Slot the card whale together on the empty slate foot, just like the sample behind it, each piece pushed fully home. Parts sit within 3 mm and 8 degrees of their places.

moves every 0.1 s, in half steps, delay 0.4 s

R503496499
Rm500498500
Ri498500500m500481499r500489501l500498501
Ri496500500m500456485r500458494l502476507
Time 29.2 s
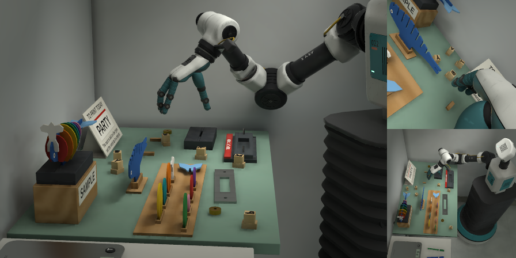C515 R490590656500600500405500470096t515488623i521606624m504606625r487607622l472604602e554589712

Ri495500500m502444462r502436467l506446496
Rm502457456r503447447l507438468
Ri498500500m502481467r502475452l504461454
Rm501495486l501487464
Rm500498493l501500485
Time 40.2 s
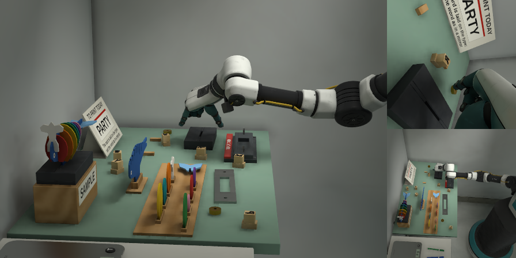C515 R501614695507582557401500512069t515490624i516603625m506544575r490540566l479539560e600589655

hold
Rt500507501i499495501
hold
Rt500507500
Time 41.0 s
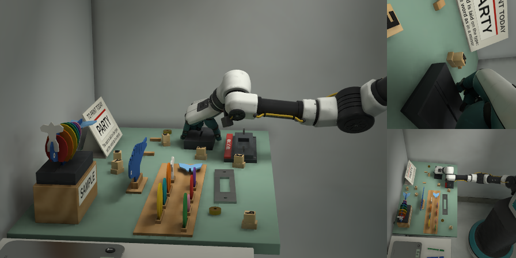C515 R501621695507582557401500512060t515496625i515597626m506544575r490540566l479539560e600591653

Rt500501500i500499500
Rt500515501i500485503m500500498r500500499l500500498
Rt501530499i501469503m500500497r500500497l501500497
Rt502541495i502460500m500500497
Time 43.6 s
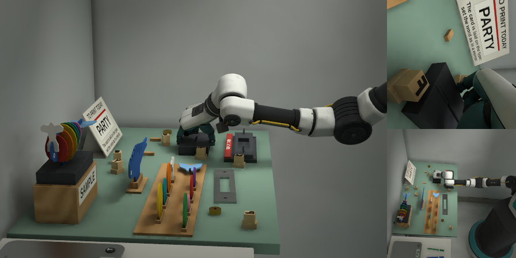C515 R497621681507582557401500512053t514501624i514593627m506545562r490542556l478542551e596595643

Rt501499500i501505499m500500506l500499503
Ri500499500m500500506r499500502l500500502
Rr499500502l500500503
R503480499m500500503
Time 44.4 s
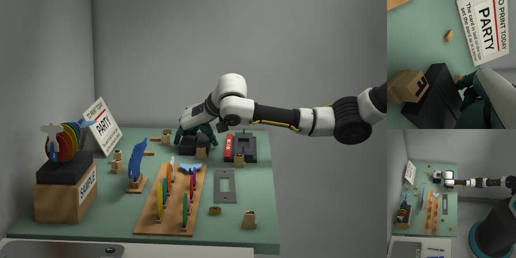C515 R497620681507582557401500512065t515492624i515601625m506544573r490541563l478540556e596595643

R503480499
Rl500499501
hold
hold
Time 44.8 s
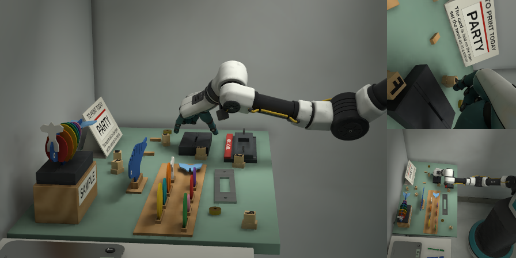C515 R497611681507582557401500512065t515492624i515601625m506544574r490541565l479540559e594592645

R495476483496500501500t500511500i500487500
R485456465489500500500
R471444437482500502500t500510500i500488500
R463450417478500503500t500509499i500488500
R459456405478498503500t500511500i500487500
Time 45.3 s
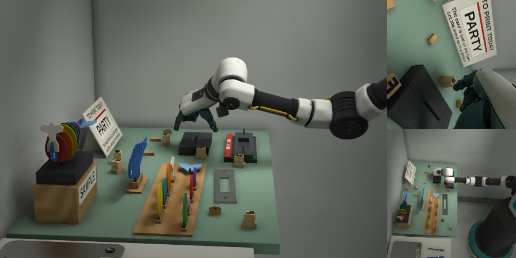C515 R497610680507582556401500512062t515494625i515598625m506544574r490541566l478539560e594592644

R456460402478498503500t500511500i500488500
R456466402478500503500t500511500i500488500
R456468402478500503500t500510500i500488500
R456470402478498503500t500509500i501488500
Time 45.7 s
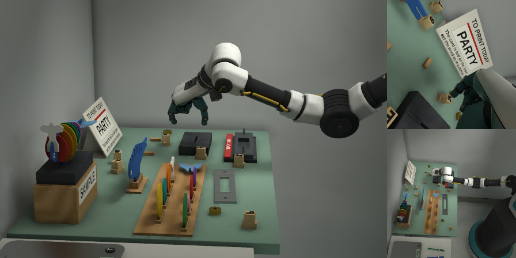C515 R490601665506589545401501512039t515508624i515580625m506544574r490541566l478539560e584588635

R456472402477498505500t500510500i500494500
R455474399475500504500t500510500i500495500
R455478399478500503500t500503499i500495499
R453480399478498503500t501514496i503483495m500500498r500500498l501501498
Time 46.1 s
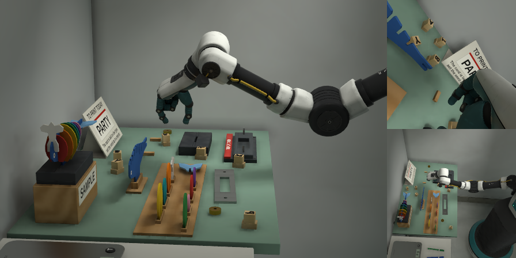C515 R482596648505594533401501511021t515519625i515568626m506544574r490541566l478539560e577584624

R455484399477498505500t500503499i501496499m500499500r500499500l501500500
R457488405477498505500t501514496i502489496m500500498r500500498l501500498
R461492412480500504500t499497502i498510503m500500501r500500501l500500501
R469500430484500503500t500502500i499500500r500500499l500501500
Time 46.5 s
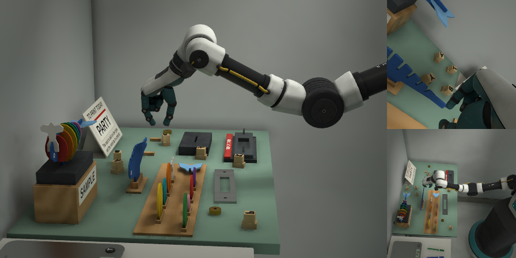C515 R473592629503598518401501511009t515528624i516560625m506544574r490541566l478539560e569576612

R481504451489500502500t499495503i498510503r500500501l500500501
R493506477t500497501i499505501
hold
hold
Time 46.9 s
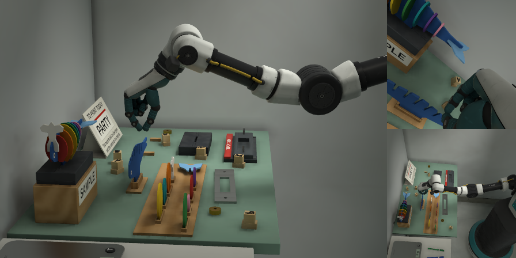C515 R463591609501600503400501510000t515535623i516556624m506544574r490540565l479539559e564564600

hold
hold
hold
R503512497
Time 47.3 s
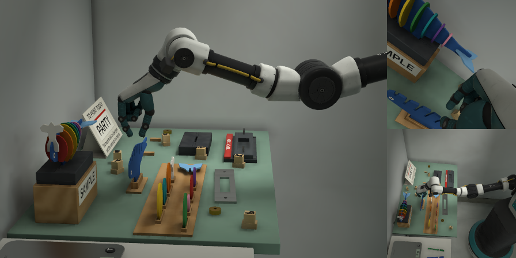C515 R462592606500600500400500510005t515533624i516560625m506544574r490540566l479539559e564563599

R503530497
R503542497
R503540497t500504500i501496500
R505534498
R505528498t500504500i501496500
R504514499t500504500i500495500
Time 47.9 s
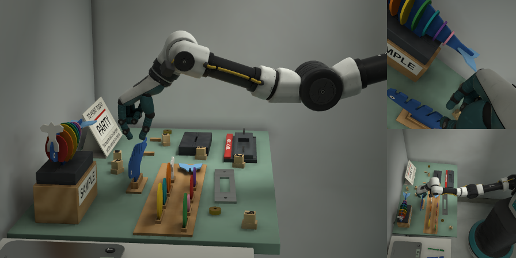C515 R462595605500600500400500510005t515532624i515561625m506544574r490540566l479539559e564564599

Rt500504500
Ri500495500
R504494499t500501500i500498500
R504484499t500504498i501494497m500500499r500500499l500500499
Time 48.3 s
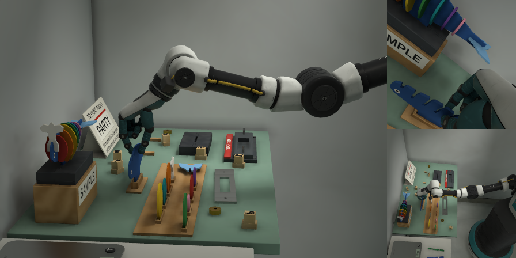C515 R462603605500600500400500510000t515536624i516557625m506544574r490540566l479539559e565568599

R504470499t500506498i501493497m500500497r500500497l501500497
R503458503t500509497i501492497
R509454512m500500497r500500497
R521452537t501508498i501493498m500500497r500500497l500500498
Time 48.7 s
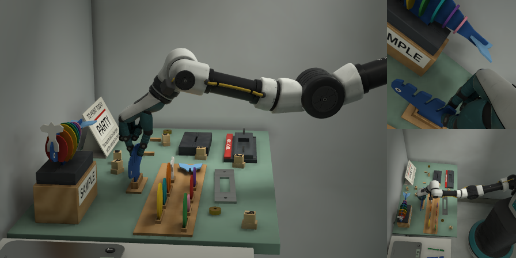C515 R462604605500600500400500510000t515538625i516554626m506544574r490540566l479539559e565568599

R537454564501502503500m500500497l500500498
R549462591503504503500
R555470604503504503500t502507498m500500497r500501497l500501498
R557476609504502501500
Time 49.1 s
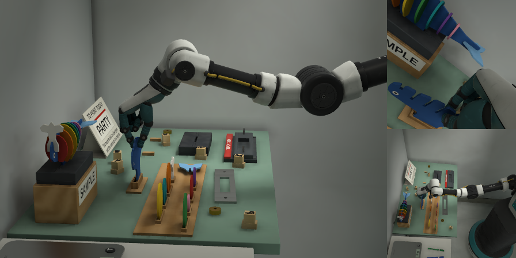C515 R462598606500600500400500510000t514539624i516553625m506544571r490540563l479539557e565566599

R557482609504502501500
R557486611506504502500m500500498r500501499l500501499
R557490611505504504500
R557492611503504503500
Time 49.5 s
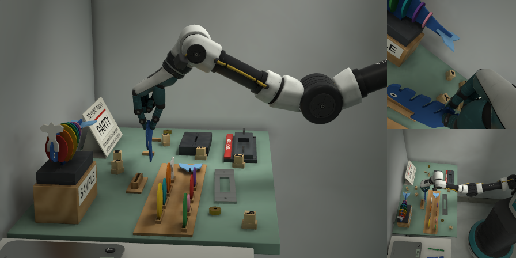C515 R470591622498600502401498512000t514539624i516553626m506544568r490540560l479539555e568574611

R557498611503502503500
R557500611503504503500
R557506611504504501500
R555514604504504501500
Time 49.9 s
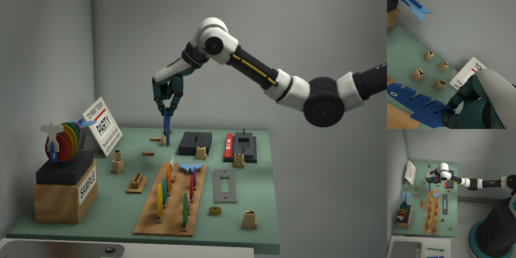C515 R482589647496600505401495514000t515539624i516553626m506544565r490541558l478541553e578581635

R551522596504502501500
R538528568
R522528540501502503500
R510520514
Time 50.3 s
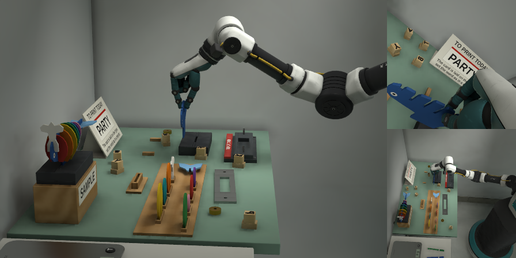C515 R490590666495600507401494516000t515539624i516553626m506544565r490542558l478541553e588579651

hold
hold
hold
hold
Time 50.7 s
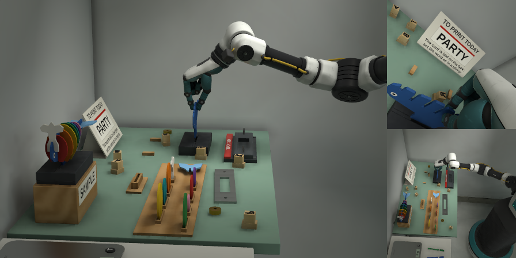C515 R498595681494599509402492517000t515539624i516553626m506544565r490542558l478541553e601574666

hold
R503494497506502500500
R504490495513504500500
R502486494515504499500t503507498
R502488494511504500500
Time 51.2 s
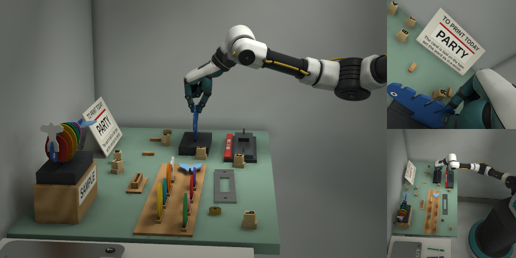C515 R498596681493599509402492517000t515539624i516553626m506544565r490542558l478541553e602573667

R503490497506502500500
hold
hold
R503496499
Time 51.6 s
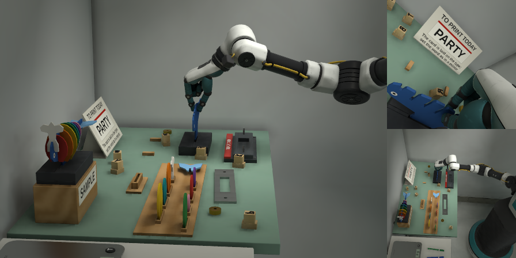C515 R498595681494598517402491519000t515539624i516553626m506544565r490542558l478541553e601575666

hold
R501498498500498500500
R503500499501492498500
R503500499501490498500
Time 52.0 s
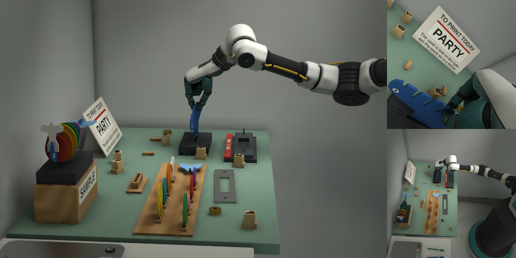C515 R498595681494598518402491519000t516539624i516553626m506544565r490542558l478541553e601576665

R503498499501492498500
R503500499501494498500
R503500497
R503504497
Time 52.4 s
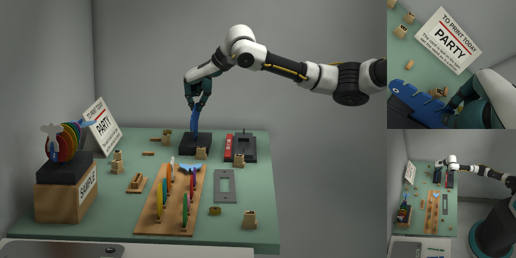C515 R498595681494598518402491516000t516539624i516553626m506544565r490542558l478541553e601576665

R503508499
R503510499
hold
hold
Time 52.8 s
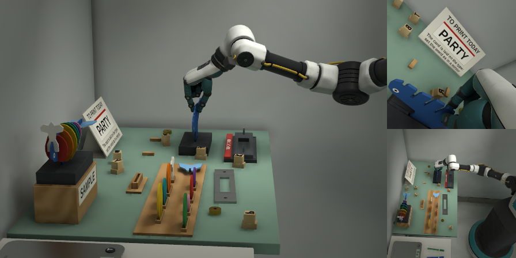C515 R498596681495598519401492513000t516539624i516553626m506544565r490542558l478541553e601576665

hold
R503496497
R501496496
R503502499497500501500
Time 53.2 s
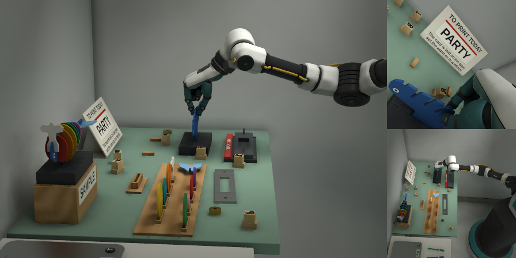C515 R498598681495598518401492513000t516539624i516553626m506544565r490542558l478541553e601577665

R504506501496500501500
R504508508491500501500
R504508508489500500500
R504506508491500501500
R503506503
hold
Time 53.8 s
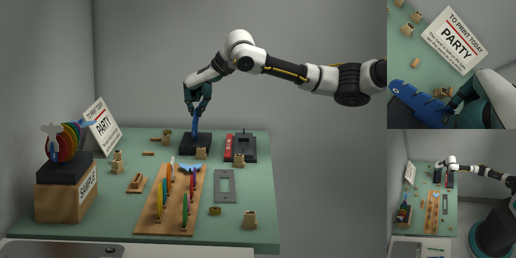C515 R498599681495598517401492513000t516539624i516553626m506544565r490542558l478541553e602576665

hold
hold
Rt501504499i501497499
Rt500501500i500499500
